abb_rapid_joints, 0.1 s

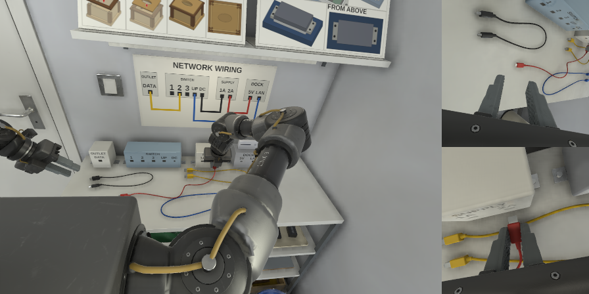R joints 100 39 -123 86 -47 -8 -43, 664 -353 51, 41 0 -91, 1 -100 0, 16. L joints 113 43 -124 124 -29 -5 -8, 505 141 156, 28 -55 -79, 0 -82 58, 31. Torso joints 686. Base. Camera -46 -238 654, 81 -15 -57, -11 -99 11
T_ROB_R: MoveAbsJ [100.3,39.3,-123.2,86.3,-47.5,-8.2,-43.2], vmax, fine, tool0;
T_ROB_R: g_MoveTo 16.0;
T_ROB_L: MoveAbsJ [113.5,42.9,-124.1,124.1,-29.1,-4.8,-7.6], vmax, fine, tool0;
T_ROB_L: g_MoveTo 31.2;
Set_torso [685.6];
Set_base [0.0,0.0,0.0];

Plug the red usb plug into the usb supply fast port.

T_ROB_R: MoveAbsJ [99.8,37.9,-123.0,83.2,-47.2,-6.8,-44.2], vmax, fine, tool0;
T_ROB_R: g_MoveTo 0.0;
T_ROB_L: MoveAbsJ [113.5,42.8,-124.1,124.2,-29.1,-4.9,-7.6], vmax, fine, tool0;
Set_base [0.1,0.0,0.0];
